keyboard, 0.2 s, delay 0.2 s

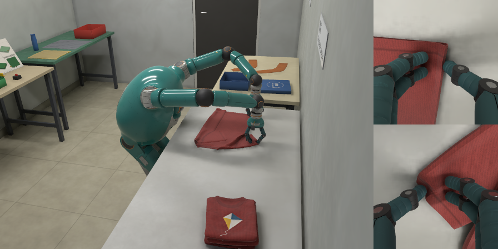R 341 979 1663, -1 100 1, -95 -1 32, 24, tips 0 -21 146, 12 20 146, -12 21 146. L 394 979 1978, 0 100 0, 94 0 -33, 20, tips 0 19 145, 12 -18 147, -12 -18 147. Base. Camera 997, -2 46 89, 100 4 0

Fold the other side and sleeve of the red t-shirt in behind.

R> a1 x15 thumb 0 3 0 index 0 -3 0 middle 0 -3 0 L> s1 x15 thumb 0 -3 0 index 0 3 0 middle 0 3 0
